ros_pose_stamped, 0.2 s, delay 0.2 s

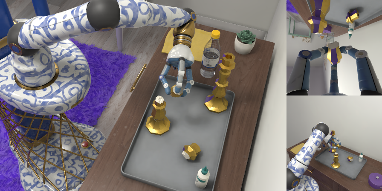R 548 217 1005, 50 -76 -42, 86 38 34, 34, tips 0 -25 146, 22 12 146, -21 12 146. Base. Camera 939 -371 1835, -42 47 -77, 74 67 0
pose: {position: {x: 0.5484, y: 0.2173, z: 1.0049}, orientation: {x: 0.531, y: 0.655, z: -0.161, w: 0.514}}
gripper: {position: 0.0336}
thumb: {thumb_x: 0.0000, thumb_y: -0.0253, thumb_z: 0.1461}
index: {index_x: 0.0220, index_y: 0.0121, index_z: 0.1464}
middle: {middle_x: -0.0210, middle_y: 0.0116, middle_z: 0.1459}
base: {forward: 0.0000, left: 0.0000, turn_left: 0.000}

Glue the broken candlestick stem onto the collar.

pose: {position: {x: 0.5136, y: 0.1949, z: 1.0139}, orientation: {x: 0.531, y: 0.506, z: -0.171, w: 0.658}}
gripper: {position: 0.0187}
thumb: {thumb_x: 0.0000, thumb_y: -0.0169, thumb_z: 0.1431}
index: {index_x: 0.0103, index_y: 0.0052, index_z: 0.1412}
middle: {middle_x: -0.0111, middle_y: 0.0065, middle_z: 0.1419}
base: {forward: 0.0001, left: -0.0001, turn_left: 0.000}
